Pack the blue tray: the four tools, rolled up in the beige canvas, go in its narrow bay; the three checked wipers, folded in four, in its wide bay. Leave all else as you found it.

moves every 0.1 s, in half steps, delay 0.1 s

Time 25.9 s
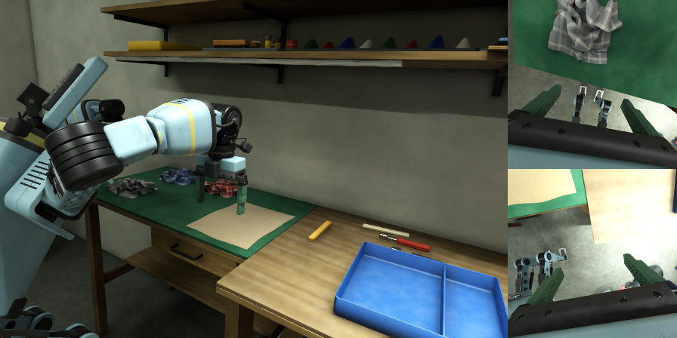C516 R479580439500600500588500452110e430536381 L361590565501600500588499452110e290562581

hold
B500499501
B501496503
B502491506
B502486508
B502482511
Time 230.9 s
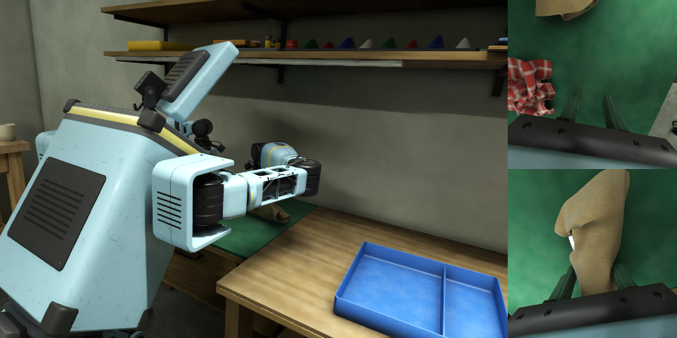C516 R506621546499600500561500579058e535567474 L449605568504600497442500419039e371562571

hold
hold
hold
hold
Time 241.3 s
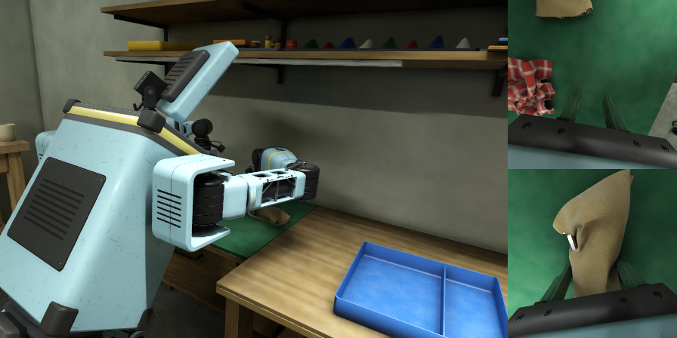C516 R507627548500600500560500580077e535571475 L449605568504600497442500419039e371562571

R500500500500500500512
hold
hold
hold
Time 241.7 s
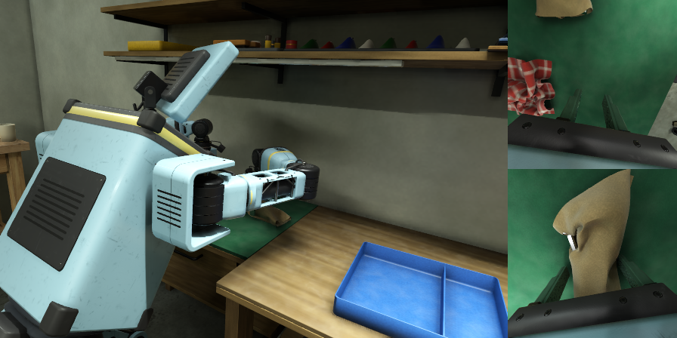C516 R507627548500600500560500580089e535571475 L449605568504600497442500419039e371562571

hold
hold
hold
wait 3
R500486500
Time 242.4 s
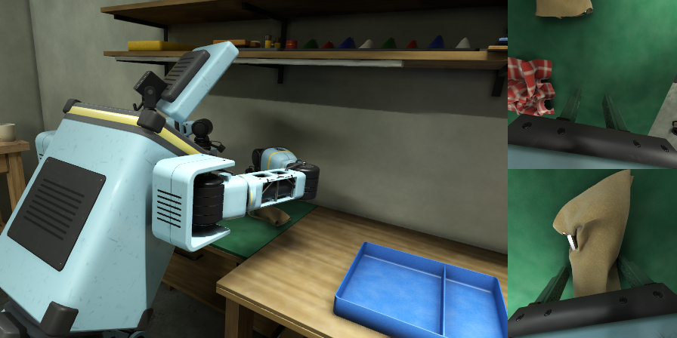C516 R507627548500600500560500580089e535571475 L449605568504600497442500419039e371562571

R500472500
R504458498
R506454493500500500495
R516456487
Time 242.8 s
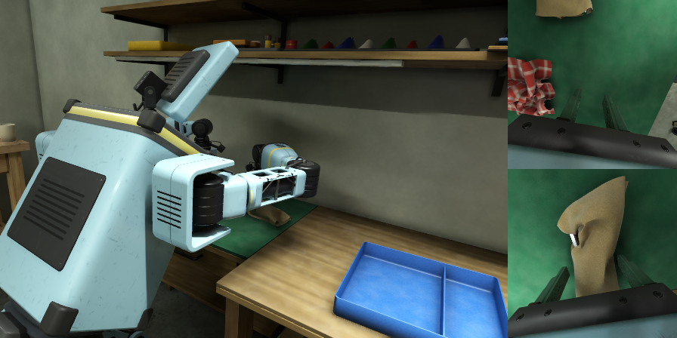C516 R508620547500600500560500580089e535567474 L449605568504600497442500419039e371562571

R526464480500500500491
R534474473
R538478471498500501496
R537482469e523484467
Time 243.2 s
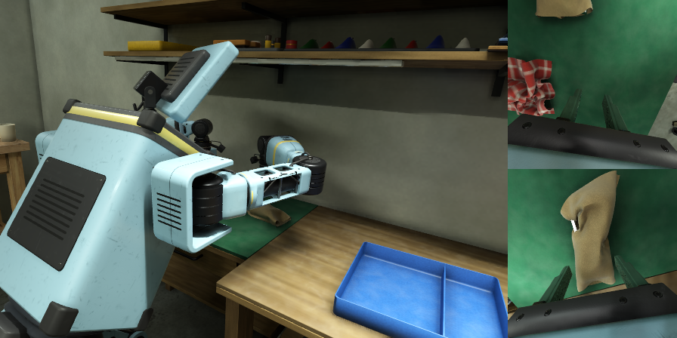C516 R514612543500600500560500580075e540564469 L449605568505600497442500419039e371562571

R539484468500500500495e524484464
R540484470e523494467
R540484470499500498496e519494468
R539482468
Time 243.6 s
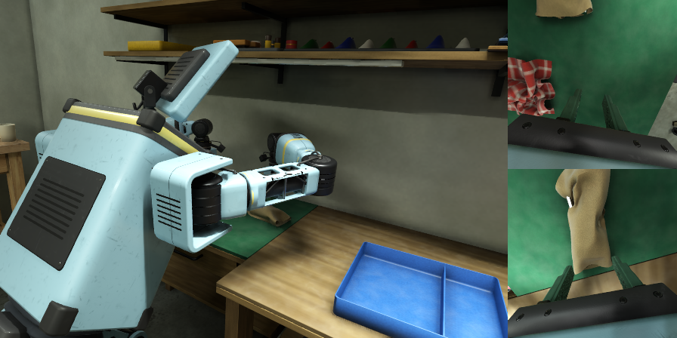C516 R523609536500600500560500580066e545562461 L449605568504600497442500419039e371562571

R540482470500500500496
R537488469
R532486473
R526488480
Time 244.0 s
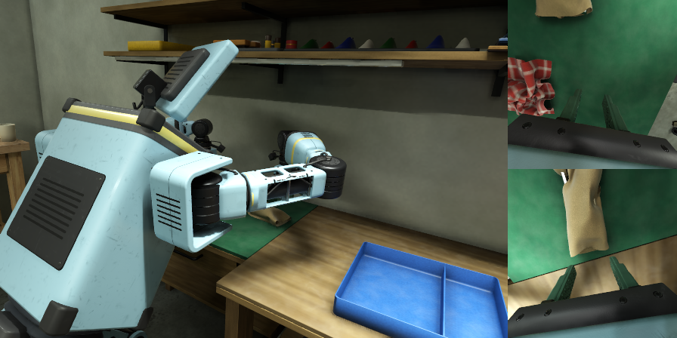C516 R531605529500600500560500580062e548561454 L449605568504600497442500419039e371562571

R520492485
R509496492
R503498497500500500497
hold
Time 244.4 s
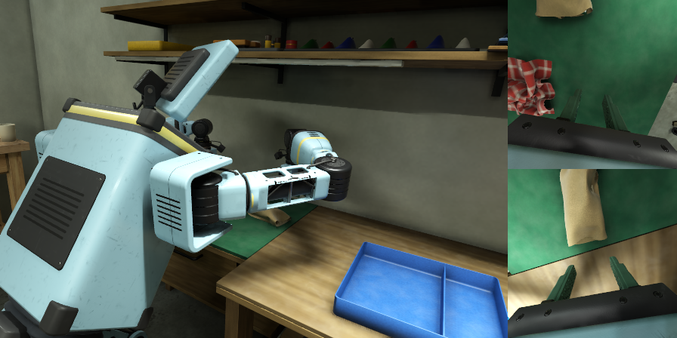C516 R535603526500600500560500580062e550561451 L449605568504600497442500419039e371562571

hold
hold
hold
L517502493500498500504
L534506488500498500509
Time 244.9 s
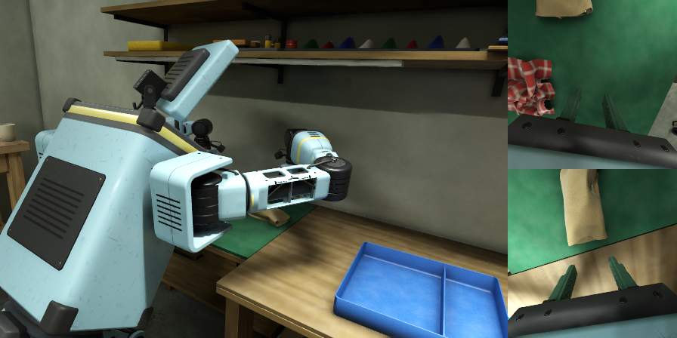C516 R534603526500600500560500580059e550561451 L450605568505600497442500419039e372562571

L548508484500498500500
L555508481499496498504
L557508480499494498500
L557508480499494498505
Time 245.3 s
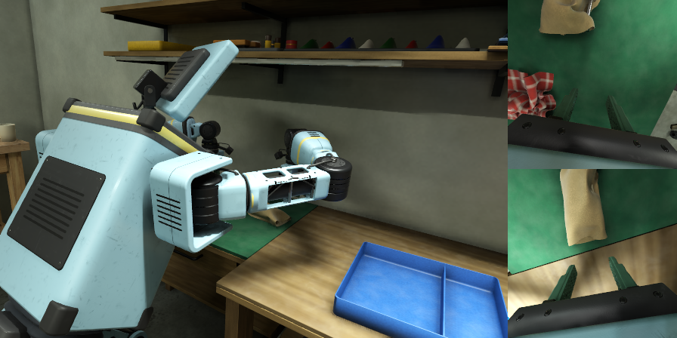C516 R535603526500600500560500580059e550561451 L461606564505600496444500417052e383563570

L559510480
L559510480499496498504
L557508480
L557508480499496498505e553496482
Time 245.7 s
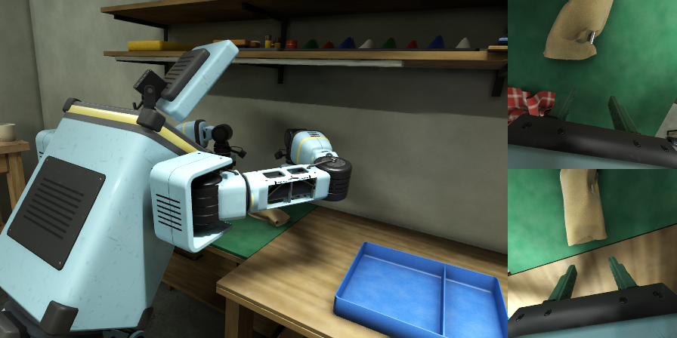C516 R535603526500600500560500580059e550561451 L474609560506600496447499415061e396564566

L556508479499494498500
L554506479
L548506484502496499500
L539506486502496499504
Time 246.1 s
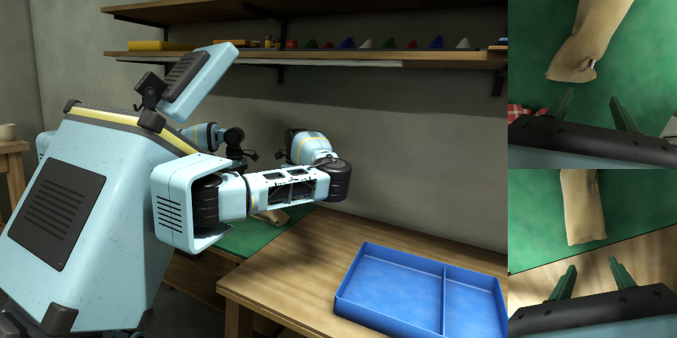C516 R534603526500600500560500580059e550561451 L486610555507600495450499414066e407564562

L530504489499498498500
L523504493
L512502497
L504500498
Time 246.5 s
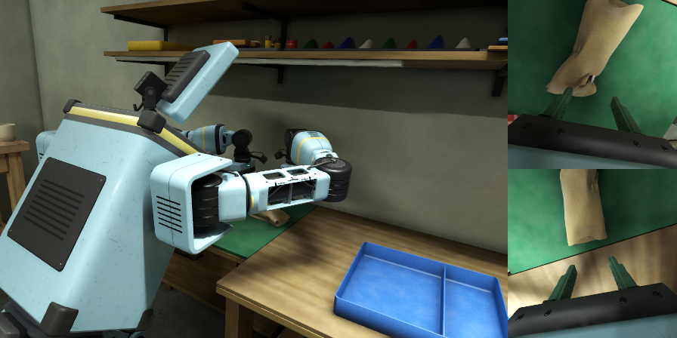C516 R534603526500600500560500580059e550561451 L492611553507600495451499413070e412564559

hold
hold
R487502514500500500511e494492511 L487496510500498500495
R472506527500502500523 L474490520500498500489
R463506535 L465488526
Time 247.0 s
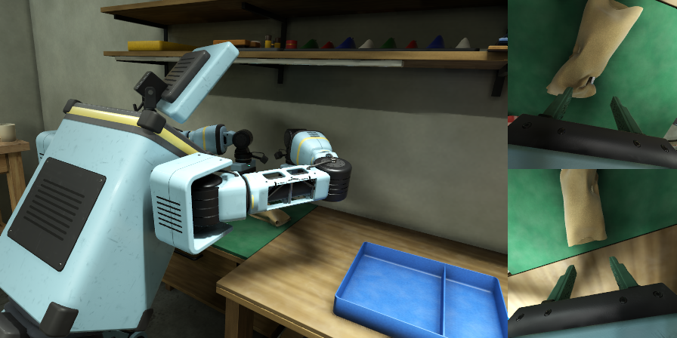C516 R533604528500600500560500580076e548560454 L490610554507600496452500412060e409564561

R459508537500502500513 L462486529500502500494
R457508538500504500500 L462486529e458488518
R457510538500504500506 L458488529500500500495
R460514534 L454490530501502502500
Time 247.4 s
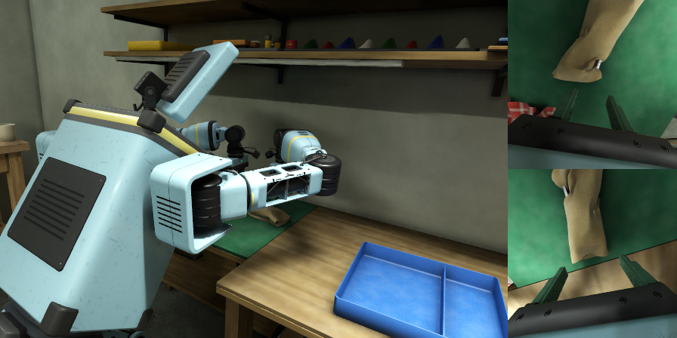C516 R523605537500600500562500578101e543561464 L482607561508600496451500413048e400562565

R465518530 L454492530501504502497
R468520527 L453492528501504502500
R468524522500500500504 L451494527501506502496
R466526523 L451496527502508504500
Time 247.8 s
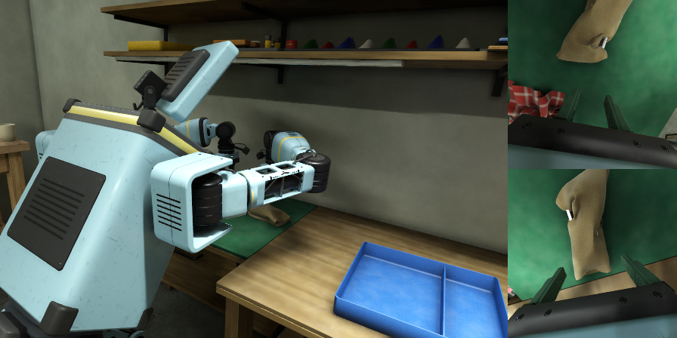C516 R516610543500600500563500578106e538563470 L471606567507600496449500414041e390562568

R467532525 L451498527502508504500
R477544516 L460498523501506502500
R490552507e494520507 L470498517e473494507
R498550501e499518503 L484498509
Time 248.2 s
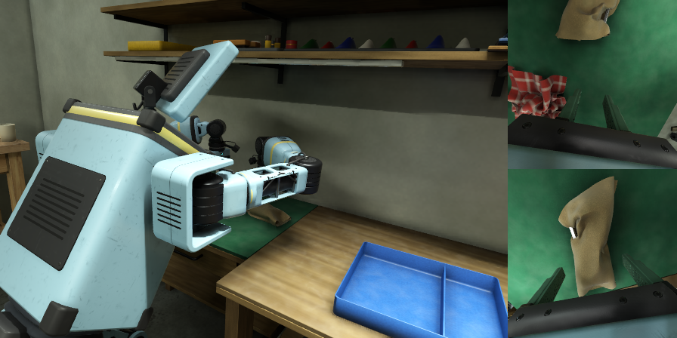C516 R509618547500600500563500578106e535567474 L461605573505600497444500417041e382562570

R500546500e500520500 L493500503
R500538500 L496500502
R500526500
R500512500
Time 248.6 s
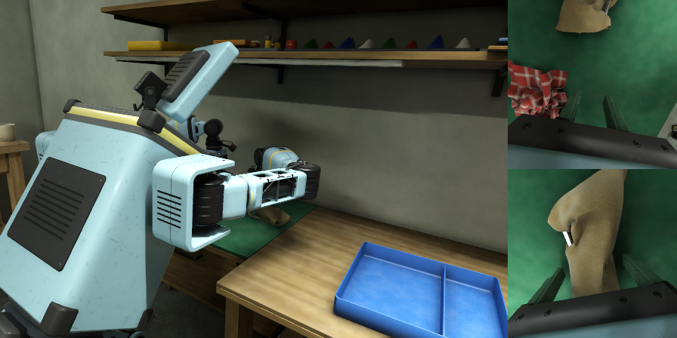C516 R509627547500600500563500578106e535571474 L460605574505600497444500417041e381562570

L500500500
hold
R500500500
R500500500500500500490
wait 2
